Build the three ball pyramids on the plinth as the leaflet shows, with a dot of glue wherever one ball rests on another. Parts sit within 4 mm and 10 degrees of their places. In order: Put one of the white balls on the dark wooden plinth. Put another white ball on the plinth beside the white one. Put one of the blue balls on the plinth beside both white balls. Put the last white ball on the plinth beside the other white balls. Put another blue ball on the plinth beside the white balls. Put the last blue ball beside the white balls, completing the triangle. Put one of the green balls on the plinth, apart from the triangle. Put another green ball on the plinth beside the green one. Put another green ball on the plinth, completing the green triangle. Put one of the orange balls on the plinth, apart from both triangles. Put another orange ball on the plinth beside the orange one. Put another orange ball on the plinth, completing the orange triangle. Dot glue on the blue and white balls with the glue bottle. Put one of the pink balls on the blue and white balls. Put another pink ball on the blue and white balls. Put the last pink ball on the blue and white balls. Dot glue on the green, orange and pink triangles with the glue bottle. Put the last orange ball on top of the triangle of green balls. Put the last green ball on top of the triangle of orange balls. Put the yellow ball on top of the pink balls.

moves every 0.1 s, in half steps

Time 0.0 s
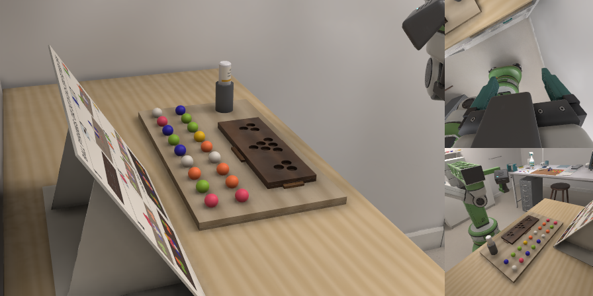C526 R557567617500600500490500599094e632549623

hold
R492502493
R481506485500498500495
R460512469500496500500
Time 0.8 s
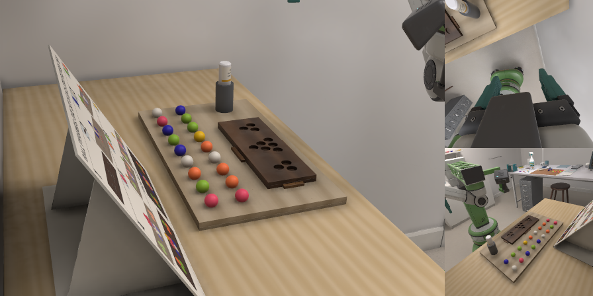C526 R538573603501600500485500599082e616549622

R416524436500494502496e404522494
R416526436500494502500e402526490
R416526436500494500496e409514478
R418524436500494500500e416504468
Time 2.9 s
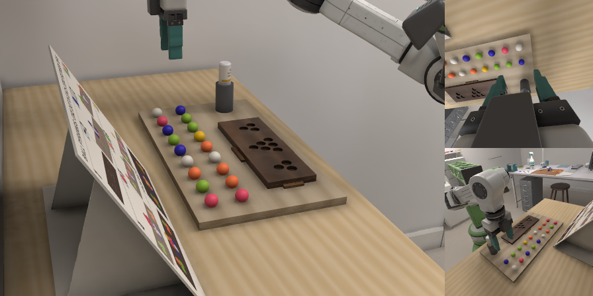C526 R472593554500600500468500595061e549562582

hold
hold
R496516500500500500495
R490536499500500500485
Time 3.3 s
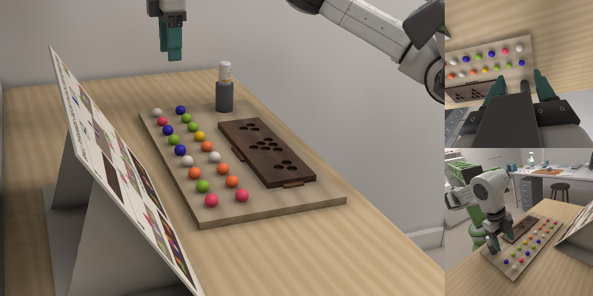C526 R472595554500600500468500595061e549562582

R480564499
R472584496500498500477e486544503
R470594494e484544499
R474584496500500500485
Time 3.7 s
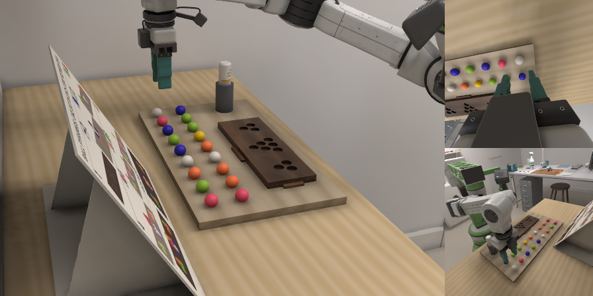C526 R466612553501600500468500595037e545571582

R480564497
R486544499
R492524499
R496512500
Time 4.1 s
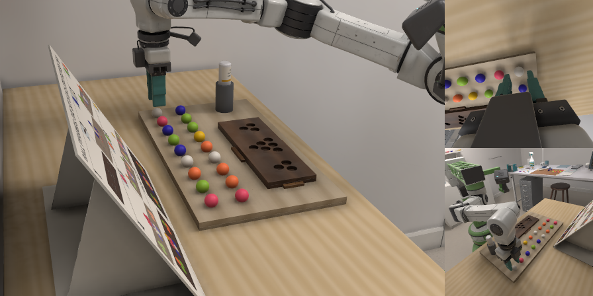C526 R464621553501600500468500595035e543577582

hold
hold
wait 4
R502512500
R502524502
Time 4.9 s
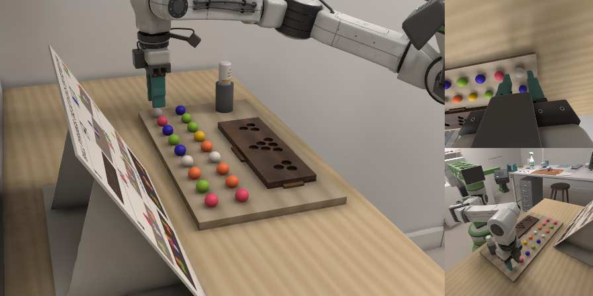C526 R464622553500600500468500595035e543577582

R500530502
R500528500500498500484
R500520500
R500510500
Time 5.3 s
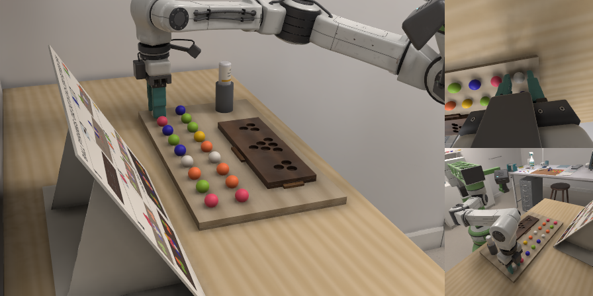C526 R463628553500600500467500594035e543581583

R500504500
hold
hold
hold
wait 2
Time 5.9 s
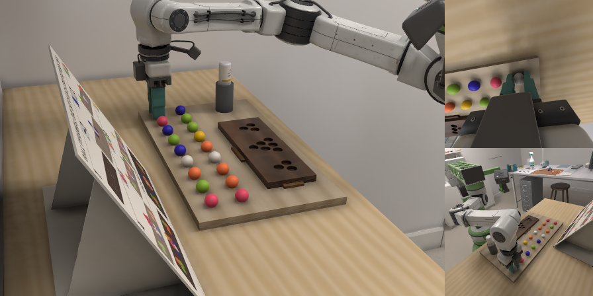C526 R463628553500600500467500594023e543581584

R502484500e500484496
R504468498
R523450485
R544444469
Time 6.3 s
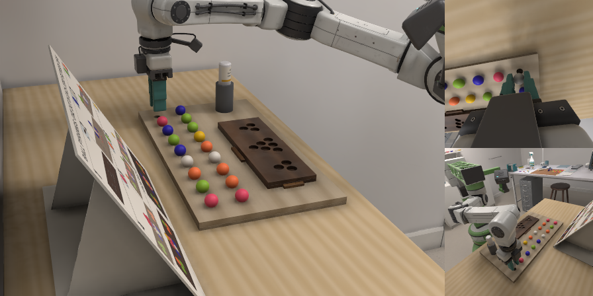C526 R465623552500600500467500594023e544577584

R567456456
R582478447e530472538
R588494444e530476536
R590498440e526480530
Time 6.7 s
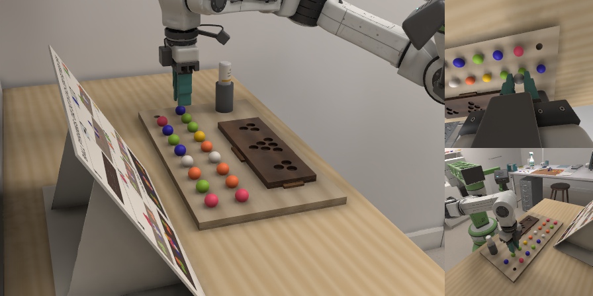C526 R481616541500600500467499594023e550571591

R590500440
R590498440
R590500440
R590500440e512478503
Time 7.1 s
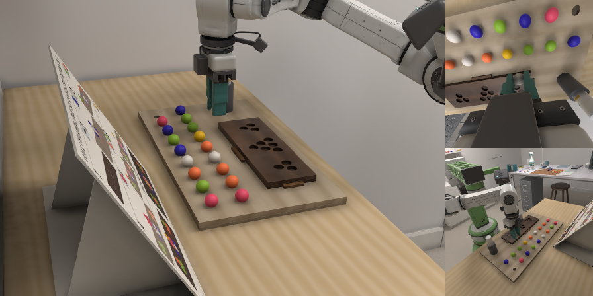C526 R500617528500600500467500594023e554568595

R590498442
R588498440
R582502445e490510493
R571506451e485520491
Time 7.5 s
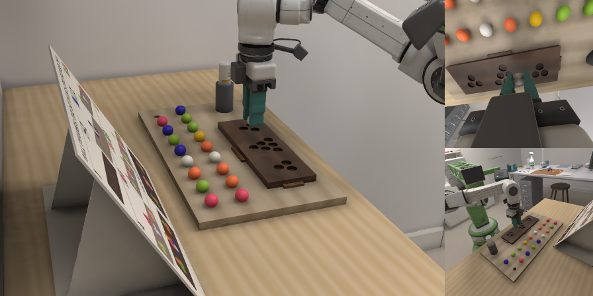C526 R518617516500600500467500594023e554565594

R552510465e487514489
R534510476
R517510487
R506508494
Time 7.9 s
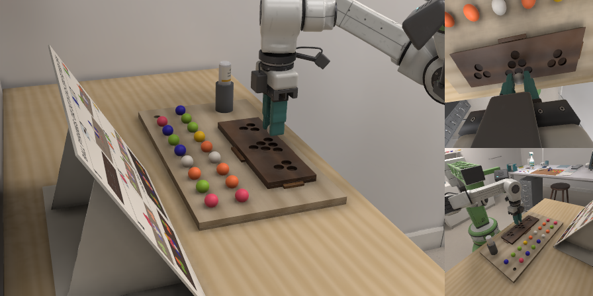C526 R526619511500600500467500594023e552567592

hold
hold
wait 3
R500510502
R500520502
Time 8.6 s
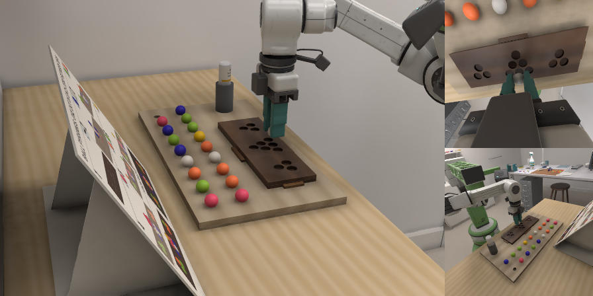C526 R526620511500600500467500594023e552568592

R500526502
R500522500
R500516500
R500508500500500500512
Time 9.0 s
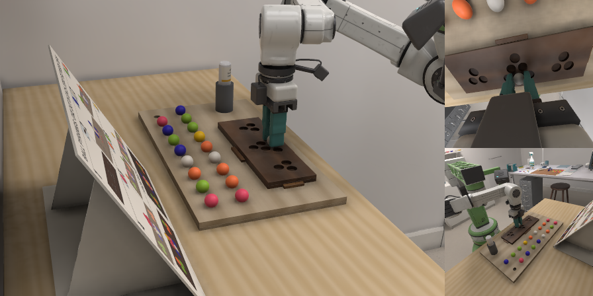C526 R526625511500600500467500594023e551571593

R500504500
hold
hold
hold
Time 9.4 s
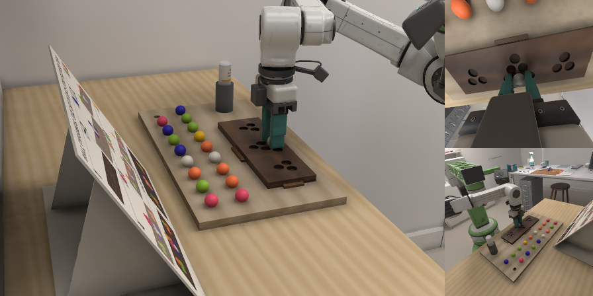C526 R526625511500600500467500594031e551571593

hold
hold
hold
R500484500
R494468498
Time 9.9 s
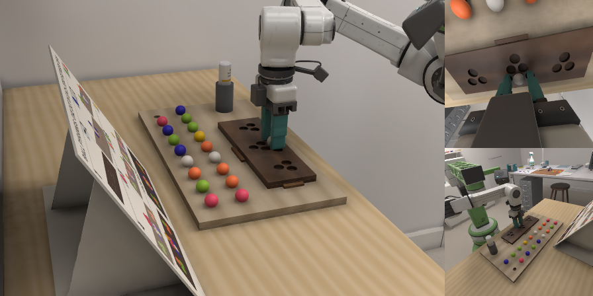C526 R526625511500600500467500594035e551570593

R467460486
R434464472e479484453
R412478460
R407492458
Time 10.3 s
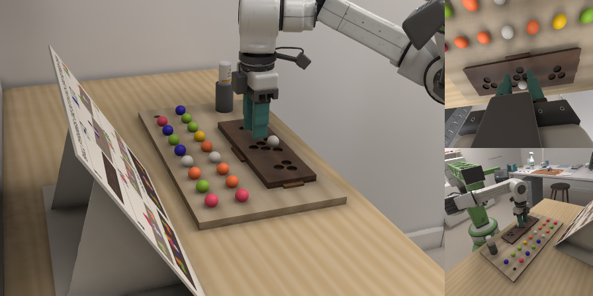C526 R514617506501600500467500594035e547568584

R409502458
R418508465
R440514474e481510455
R461516483
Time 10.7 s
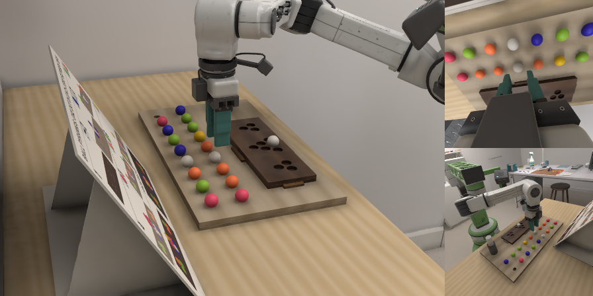C526 R497619499501600500467501594035e541571572

R481512491
R494510496500500502500
hold
hold
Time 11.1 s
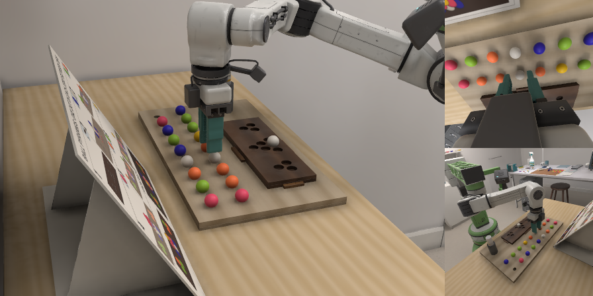C526 R495621497500600500467500594035e540572570

hold
hold
hold
R500512502
R500526502
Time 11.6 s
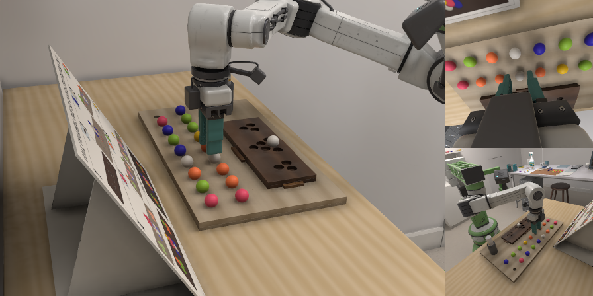C526 R495623498500600500467500594035e540573570

R500532502
R500526500500500500485
R500518500
R500512500
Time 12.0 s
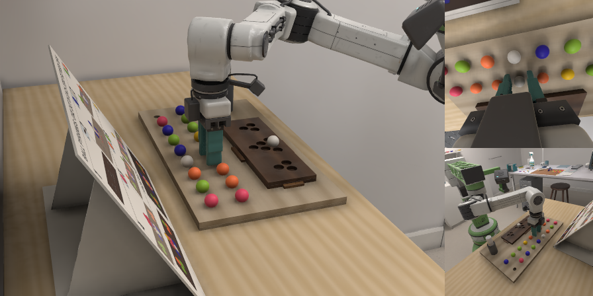C526 R495628498500600500467500594035e539576571

hold
hold
hold
hold
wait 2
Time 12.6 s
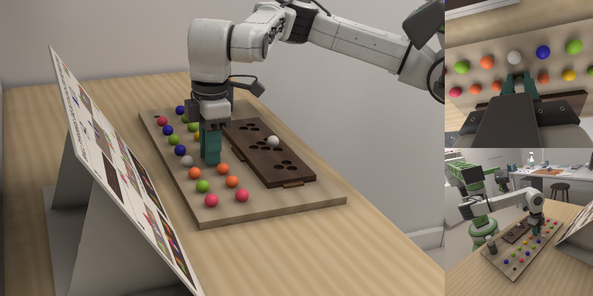C526 R495628498500600500467500594023e539577571

R500486500
R504468502
R520446505e512466507
R541438513e521456521
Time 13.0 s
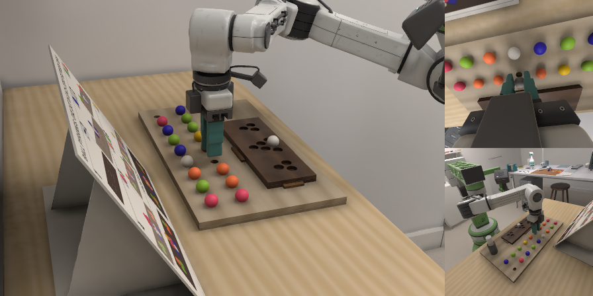C526 R496622498500600500467500595023e540573572

R567452520
R584476528
R586494528
R577506525e525488546
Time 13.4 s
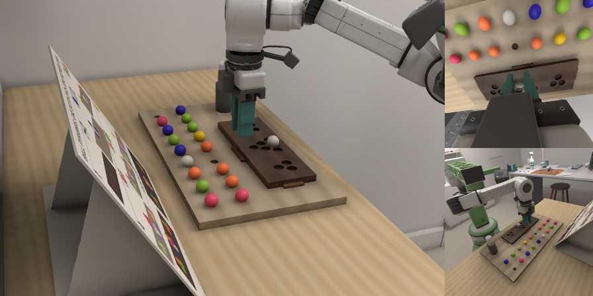C526 R512616503499600500467500594023e546568582

R555514518
R531518510
R514516505
R506510502
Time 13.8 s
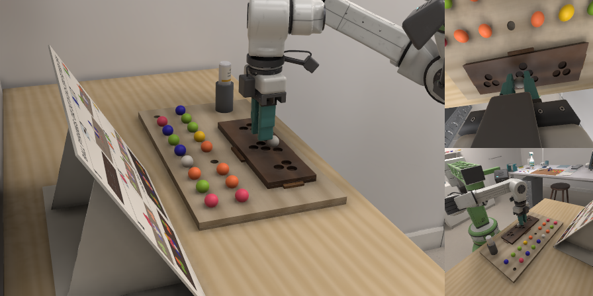C526 R520619506500600500467500594023e549568586

hold
hold
hold
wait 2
R498510498
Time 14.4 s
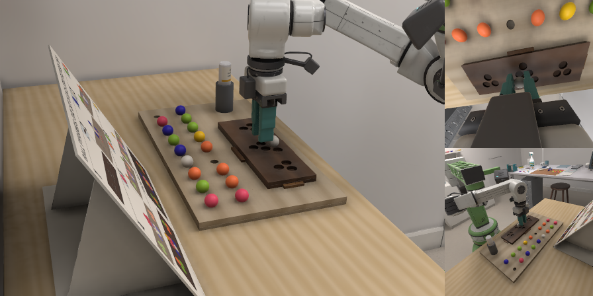C526 R520620506500600500467500594023e549568587

R498520496
R498524498
R500522500
R502516502
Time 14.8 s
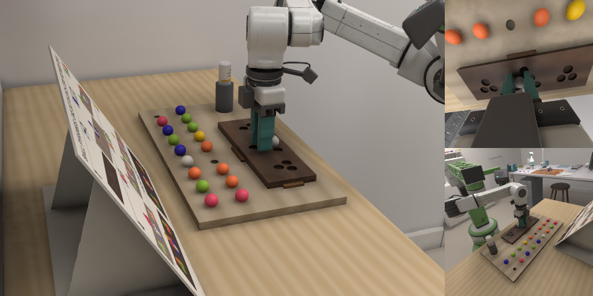C526 R520625505500600500467500594023e547571587

R502508502500500500512
hold
R500502500
hold
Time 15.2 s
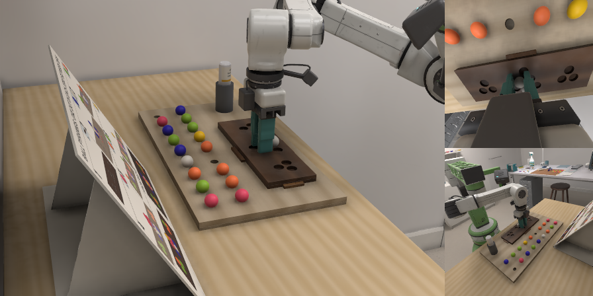C526 R520625506500600500467500594023e547571587

hold
hold
hold
hold
R500482500
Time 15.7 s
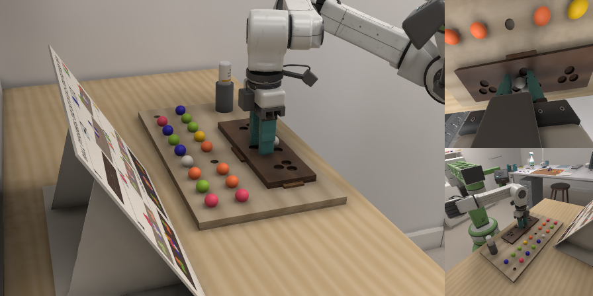C526 R520625506500600500467500594035e547571587

R496466500500502500500
R474462498500506500500
R454468497500512500500e497482480
R454480499500524500500
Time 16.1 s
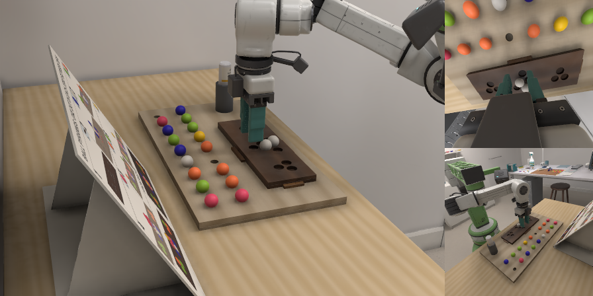C526 R513618505501600500474500596035e547568584

R464490500500534502500
R466496500500538502500
R464496498500538500500
R458498499500538500500
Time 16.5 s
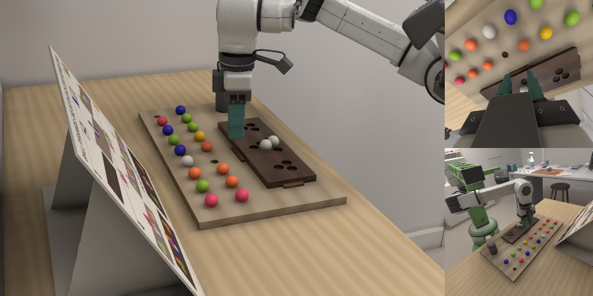C526 R506617505500600500501500600035e546567581

R454500499500536500500
R452500499500536500500e494492476
R454500499500538500500
R460498497500538502500
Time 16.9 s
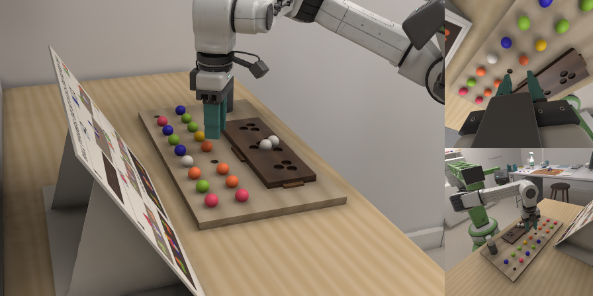C526 R496617505501600500528500596035e545566576

R466500498500538502500
R472500498500536500500
R472500500500536500500
R466502498500530500500
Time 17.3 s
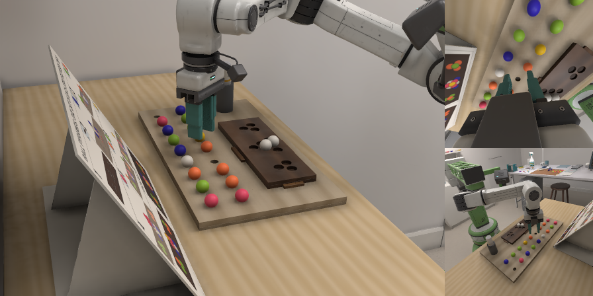C526 R489618505501600500553500585035e543566572

R460506497500522502500
R462512499502512502500
R468514500e491508479
R480514499500500500500e495506488
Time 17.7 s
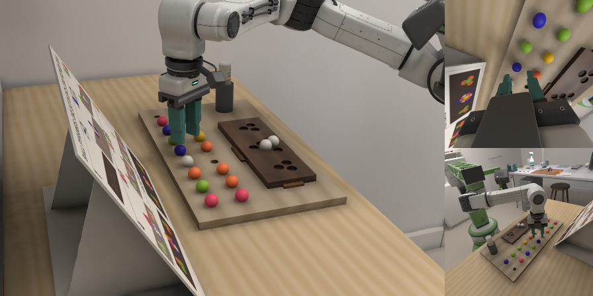C526 R482620504500600500559500581035e541568567

R492510499
hold
hold
hold
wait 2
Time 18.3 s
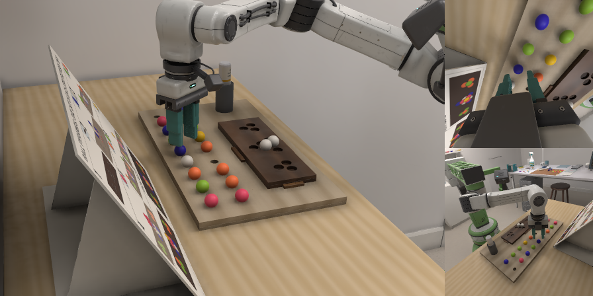C526 R481621504500600500559500581035e540568567

R500512500
R502524500
R502530500
R500526500500500500485
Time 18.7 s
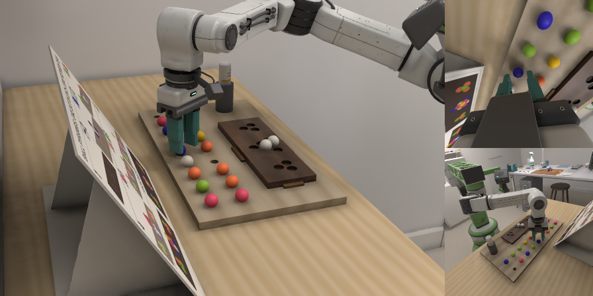C526 R482626504500600500559500581035e540571567

R500520500
R500510500
R500502500
hold
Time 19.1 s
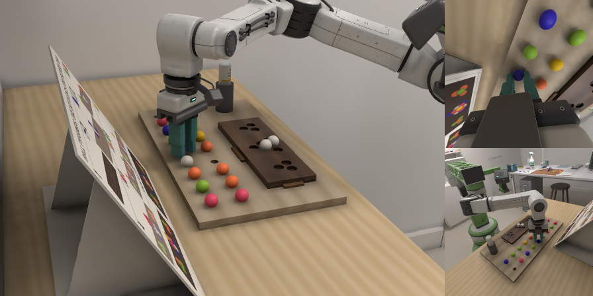C526 R481628504500600500559500581023e540572568

hold
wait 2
R500486500
R504470500
R522448499e514466505
